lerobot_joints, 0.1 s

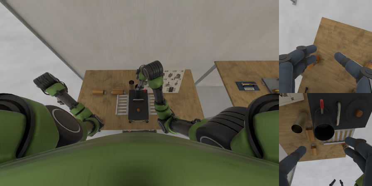R joints -29 8 135 -2 -102 -149, 423 12 396, -7 31 -95, -100 -6 6, 76, tips 0 -47 145, 12 46 147, -12 46 147. L joints 46 8 118 0 -104 143, 327 552 311, -40 15 -90, 90 26 -36, 34, tips 0 26 145, 12 -25 147, -12 -25 147. Torso joints 637. Base. Head 0 66. Camera 92 0 969, 41 0 -91, 0 -100 0
{"right_j1.pos": -28.9, "right_j2.pos": 8.1, "right_j3.pos": 134.7, "right_j4.pos": -2.4, "right_j5.pos": -102.4, "right_j6.pos": -148.6, "right_grip.pos": 60, "right_thumb_x.pos": 0.0, "right_thumb_y.pos": -47.1, "right_thumb_z.pos": 145.0, "right_index_x.pos": 11.5, "right_index_y.pos": 45.6, "right_index_z.pos": 146.7, "right_middle_x.pos": -11.5, "right_middle_y.pos": 45.6, "right_middle_z.pos": 146.5, "left_j1.pos": 45.7, "left_j2.pos": 8.5, "left_j3.pos": 118.3, "left_j4.pos": -0.4, "left_j5.pos": -103.7, "left_j6.pos": 142.7, "left_grip.pos": 27, "left_thumb_x.pos": 0.0, "left_thumb_y.pos": 26.1, "left_thumb_z.pos": 145.1, "left_index_x.pos": 11.5, "left_index_y.pos": -25.3, "left_index_z.pos": 146.6, "left_middle_x.pos": -11.5, "left_middle_y.pos": -25.1, "left_middle_z.pos": 146.6, "t1.pos": 636.6, "forward.pos": 0.0, "left.pos": 0.0, "turn_left.pos": 0.0, "pan.pos": 0.0, "tilt.pos": 65.8}

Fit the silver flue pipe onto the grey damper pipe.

{"right_j1.pos": -29.2, "right_j2.pos": 8.4, "right_j3.pos": 134.0, "right_j4.pos": -2.7, "right_j5.pos": -102.2, "right_j6.pos": -148.5, "right_grip.pos": 61, "right_thumb_x.pos": 0.0, "right_thumb_y.pos": -47.4, "right_thumb_z.pos": 145.0, "right_index_x.pos": 11.5, "right_index_y.pos": 46.0, "right_index_z.pos": 146.7, "right_middle_x.pos": -11.5, "right_middle_y.pos": 46.4, "right_middle_z.pos": 146.5, "left_j1.pos": 45.8, "left_j2.pos": 8.8, "left_j3.pos": 117.5, "left_j4.pos": -0.3, "left_j5.pos": -103.4, "left_j6.pos": 142.6, "left_grip.pos": 27, "left_thumb_x.pos": 0.0, "left_thumb_y.pos": 26.2, "left_thumb_z.pos": 145.0, "left_index_x.pos": 11.5, "left_index_y.pos": -25.3, "left_index_z.pos": 146.5, "left_middle_x.pos": -11.5, "left_middle_y.pos": -24.4, "left_middle_z.pos": 146.5, "t1.pos": 636.7, "forward.pos": 5.6, "left.pos": 16.0, "turn_left.pos": 0.0, "pan.pos": 0.1, "tilt.pos": 65.8}
